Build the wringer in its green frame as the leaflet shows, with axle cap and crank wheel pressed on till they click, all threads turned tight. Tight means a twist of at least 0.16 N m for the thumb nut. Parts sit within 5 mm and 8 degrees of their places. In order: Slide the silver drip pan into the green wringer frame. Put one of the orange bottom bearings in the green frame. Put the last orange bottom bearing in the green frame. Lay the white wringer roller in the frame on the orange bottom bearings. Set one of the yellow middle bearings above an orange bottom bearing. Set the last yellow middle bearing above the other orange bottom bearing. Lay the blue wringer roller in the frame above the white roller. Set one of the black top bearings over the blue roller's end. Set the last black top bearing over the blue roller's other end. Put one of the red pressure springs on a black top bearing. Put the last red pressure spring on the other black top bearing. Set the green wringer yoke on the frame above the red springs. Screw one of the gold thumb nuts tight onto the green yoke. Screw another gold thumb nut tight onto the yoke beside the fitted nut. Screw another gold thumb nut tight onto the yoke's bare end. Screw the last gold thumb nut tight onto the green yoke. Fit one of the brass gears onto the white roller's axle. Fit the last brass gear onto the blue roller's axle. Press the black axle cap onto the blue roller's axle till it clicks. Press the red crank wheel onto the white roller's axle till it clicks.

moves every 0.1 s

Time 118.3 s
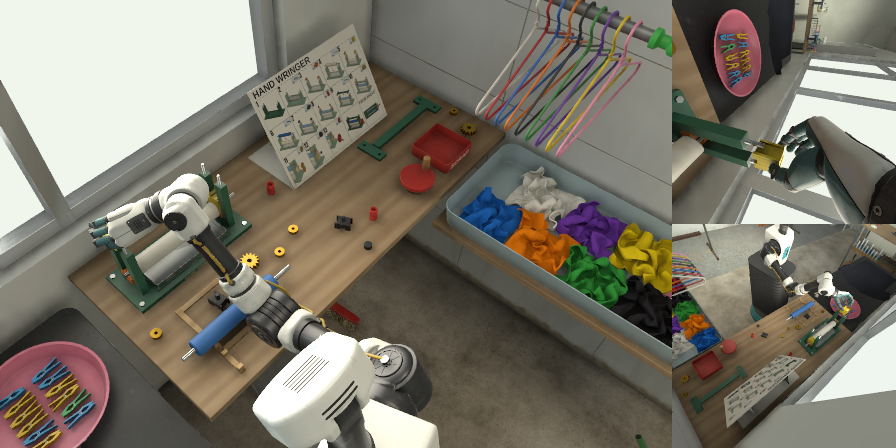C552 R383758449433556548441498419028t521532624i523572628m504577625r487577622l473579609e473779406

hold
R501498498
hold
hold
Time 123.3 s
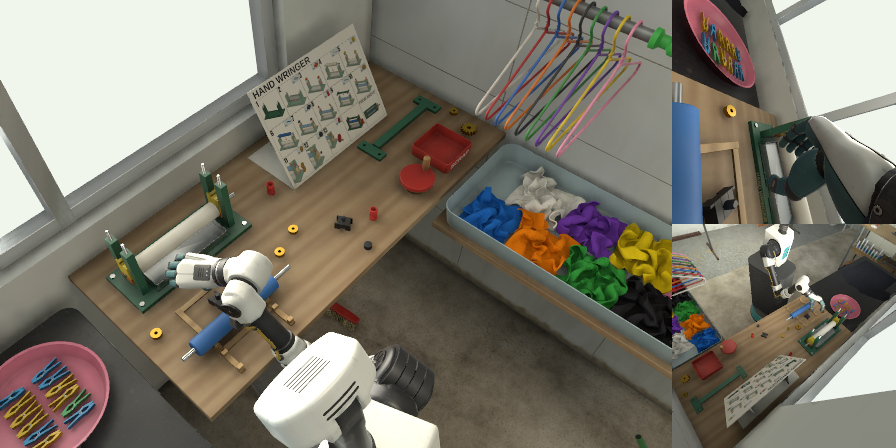C552 R421788436468583547405471488044t515518624i521576625m504576625r487577622l473579609e498815389

B499509502
B498513503
B498510503
hold
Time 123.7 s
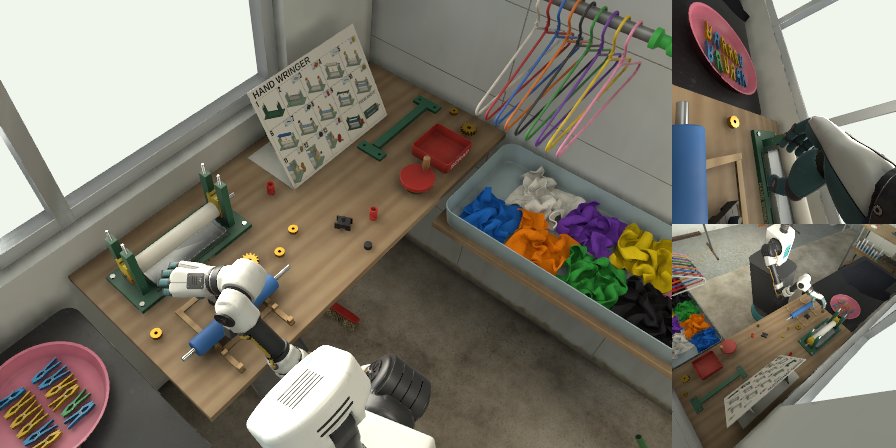C552 R418788430468582547405471487044t515518624i521576625m504576625r487577622l473579609e496815385

hold
hold
hold
hold
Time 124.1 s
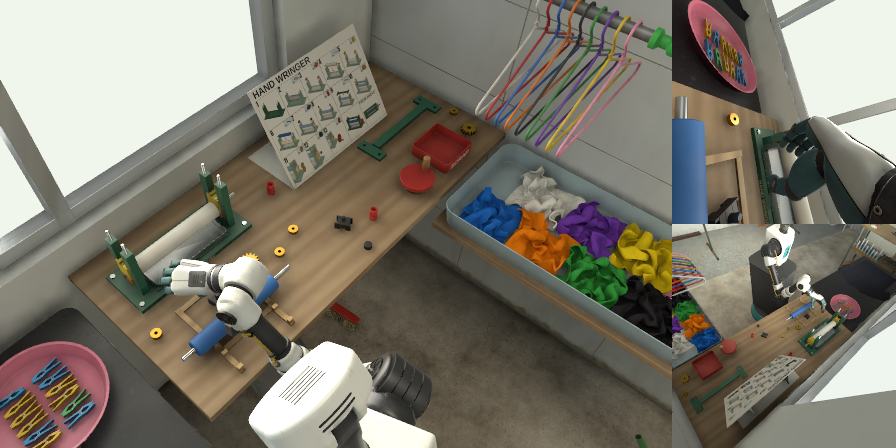C552 R419788432468583546405471487044t515518624i521576625m504576625r487577622l473579609e497815385

hold
hold
hold
R509499497494506500500t500497500i500502500m500503500r500502500l500502500
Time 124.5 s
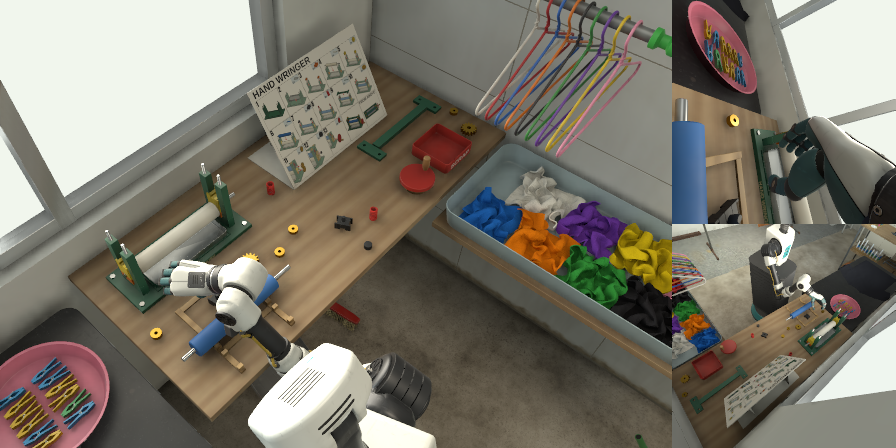C552 R419788431468583546405471488044t515517624i521577625m504576625r487577622l473579609e497815385

R518499495489512500500t500494500i500506500m500506500r500506500l500505500
R526499493485517500500
R529501492482520499500l500503500
R531503492481522499500
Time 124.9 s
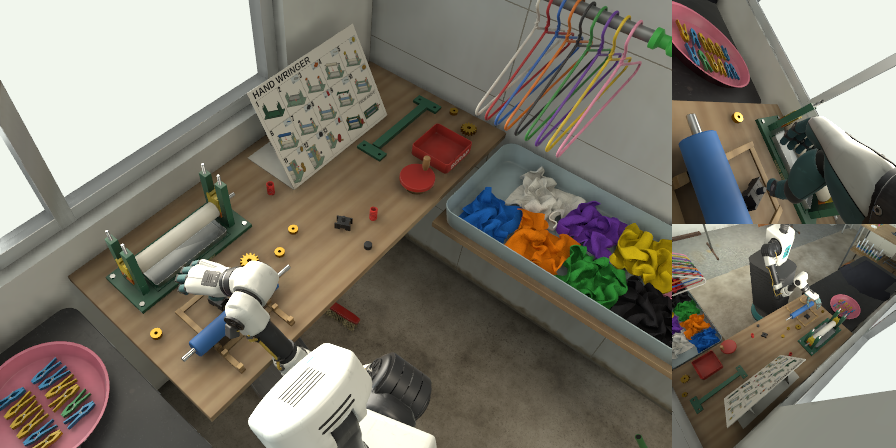C552 R430789428479592532406472518055t515512624i521582625m504582625r487583622l473584609e498816385

R530504494482523499500l500501500
R529508495483524499500
R526512496484524499500
R523515498486522499500
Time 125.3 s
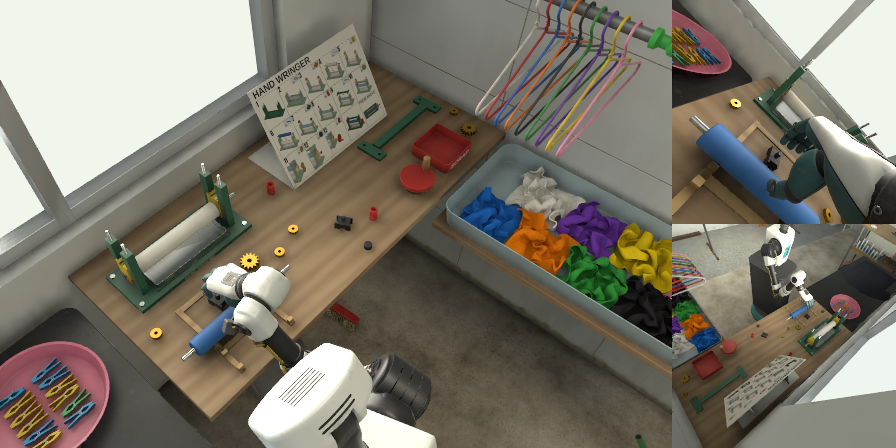C552 R442794426487598515418481554056t515512624i521582625m504582625r487583622l473585609e501818384

R517514499490518499500
R510509500494510500500
R503503499498504500500
R501499499
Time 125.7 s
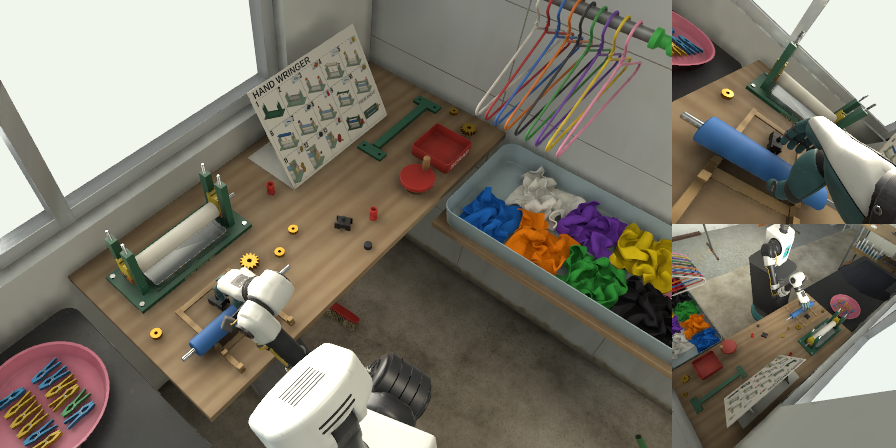C552 R445798427489599509426486566056t515512624i521582625m504582625r487583622l473585609e505819383

hold
hold
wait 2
R500510498500499500500
R500521498
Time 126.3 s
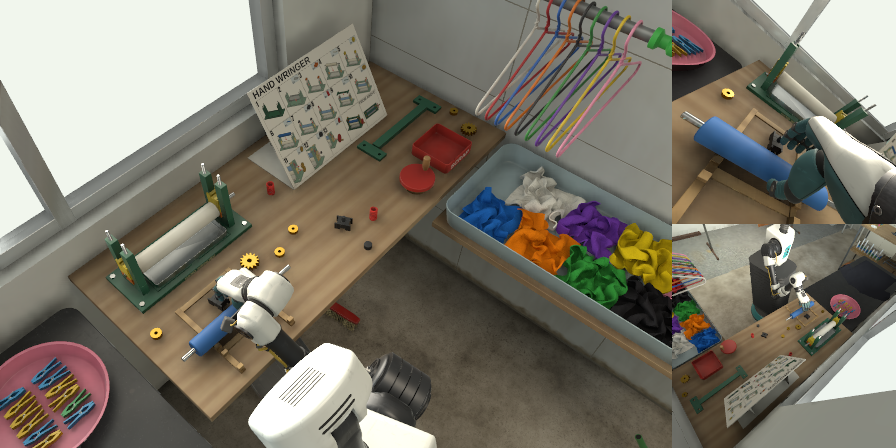C552 R445799426489599509426486565056t515512624i521582625m504582625r487583622l473585609e506820382

R500523498
R500517498
R500508498
R500502499
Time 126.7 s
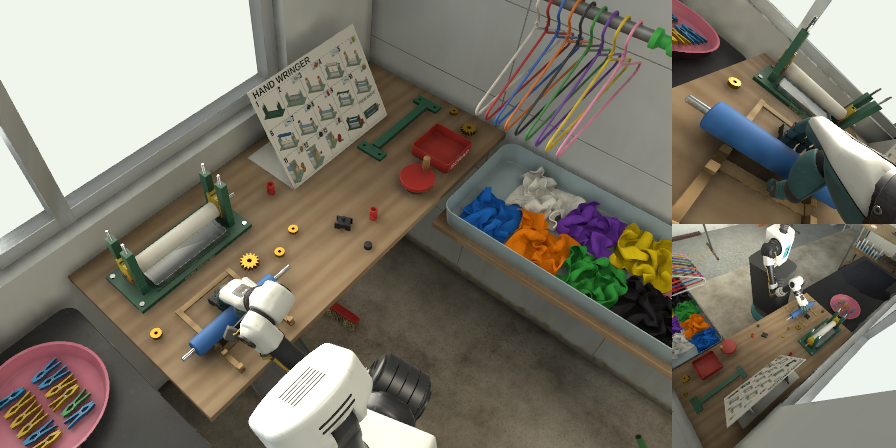C552 R445807426489599509425486565056t515512624i521582625m504582625r487583622l473585609e512823379

hold
hold
hold
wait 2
Rt500512500i500488500m500488500r500488500l500488500
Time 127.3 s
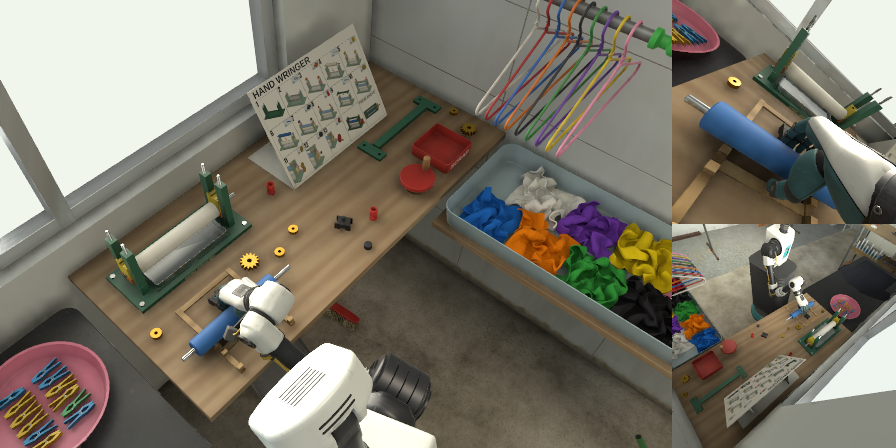C552 R445808426489599509425486565055t515512624i521582626m504582625r487583622l473585609e512823379

hold
Rt500503500i500496500m500496500r500494500l500494500
Rt501511498i500496499m500499499r500498499l500498500
Rt502527493i500489497m500496498r501496499
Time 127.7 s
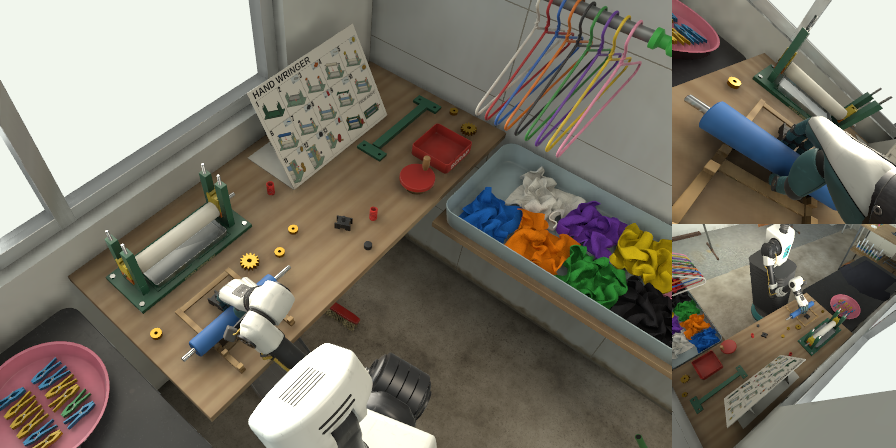C552 R445808426489599509425486565039t515520624i521574625m504574625r487574622l473574609e512823379

Rt504540485i499480494m500490497r501494499
R500493499
R500484498t504540484i499477493m500487496l500496500
R500474498t503539485r500493499l500498500
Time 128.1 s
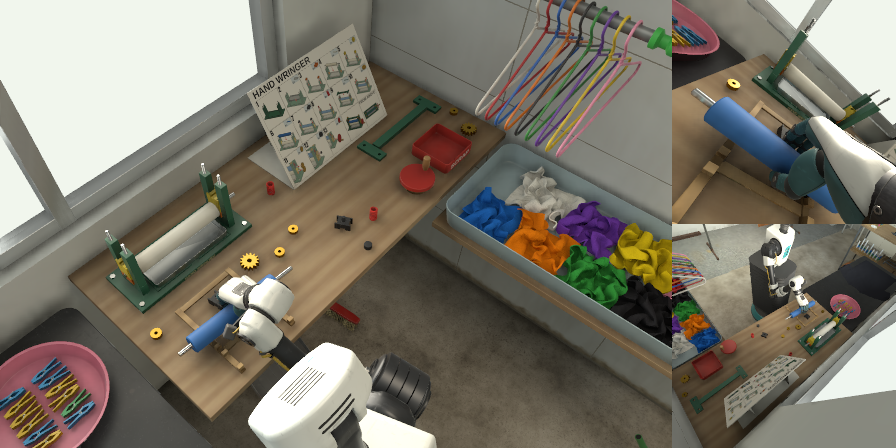C552 R445805426490599509425486565035t517523624i520573625m503573625r488573622l473572609e511823380

R501469498t502537486i500477494m501487497l500498500
R501472499t501535487i501479495m501489497l500498500
R501483499t500532489i501481496m501490498
Rt499528491i500484497m501492498r501495499
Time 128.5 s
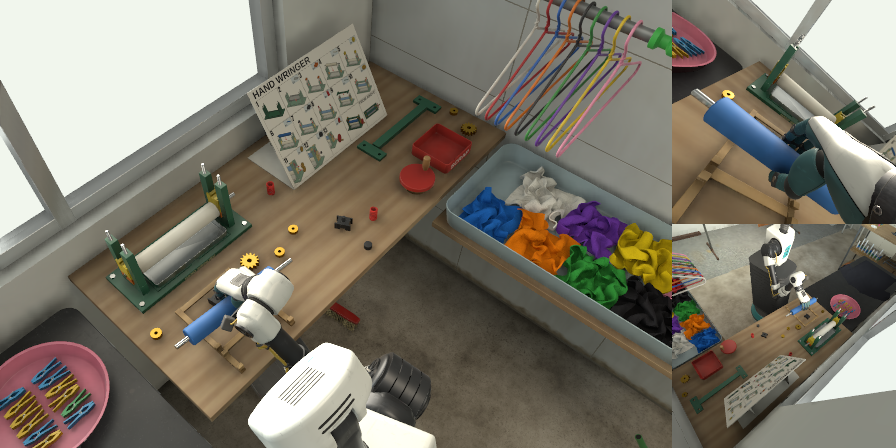C552 R445797426489599509425486565036t517522624i521573625m504573625r487572622l473571609e504819384

Rt498525493i499486497r501496499
Rt498522494i500488497m500493498
Rt497520495m500494498r500497499
Rt497519495i500490498m500495498
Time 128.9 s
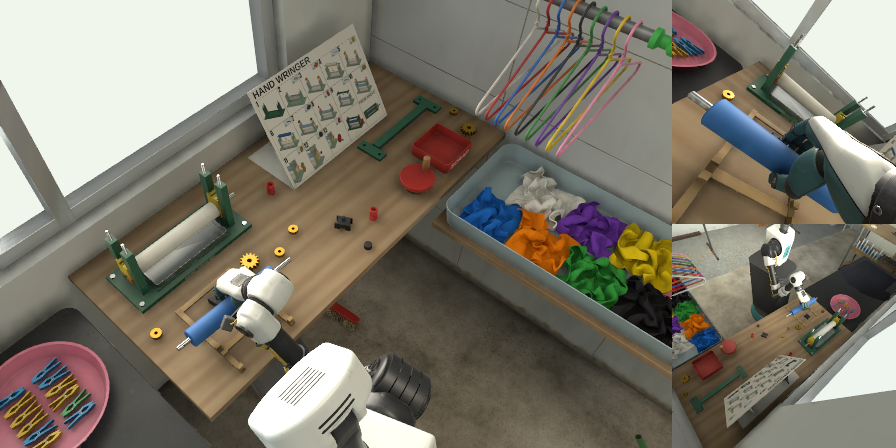C552 R445797426489599509425486565037t516520625i521572625m504572625r487572622l473571609e504819384

Rt498520495
Rt499524494i500489498
Rt500528492i500487497m500493498
Rt500530491i500486497
R499495500t500529491
R494488508500499500500
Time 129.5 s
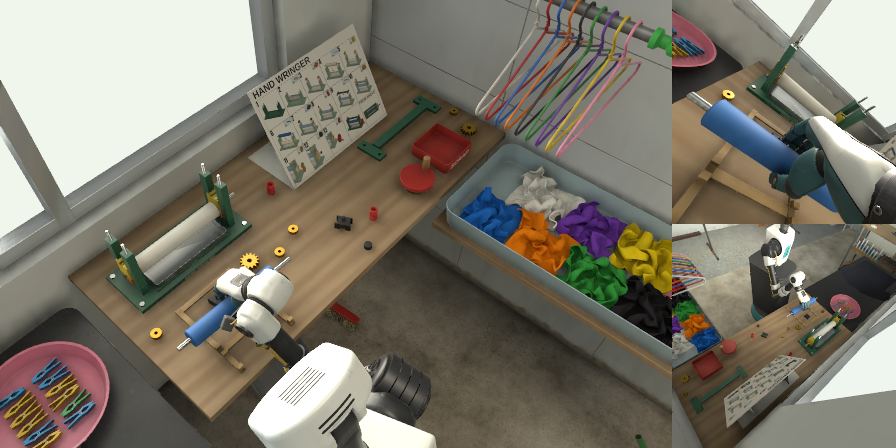C552 R445797427489599509425486565036t516521624i521572625m504572625r487573621l473571609e504819384

R488478519501498501500
R481467531501497502500t499528492
R477460538501497503500
R474456541500497503500t499527492i499487497
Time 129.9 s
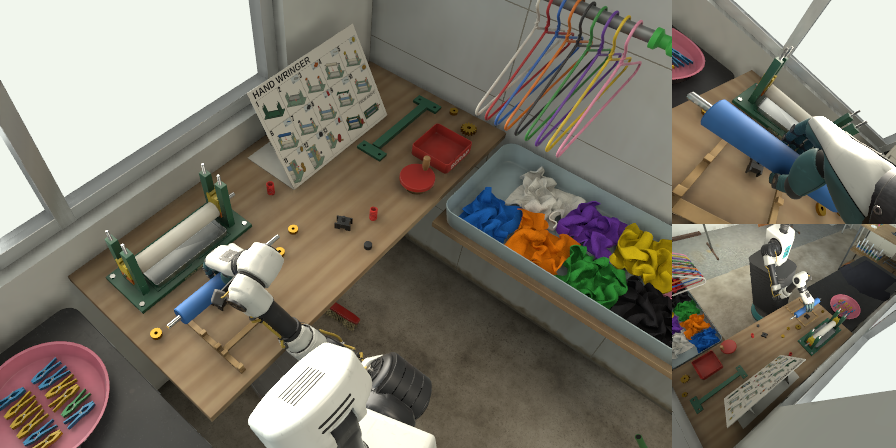C552 R438786438487599509423484562036t515521624i521572625m504572625r487573621l473571609e500809399

R473455541t499526492i499488497m501494498
R470455540501499501500
R468456538502500501500t499525493
R465458537502502500500
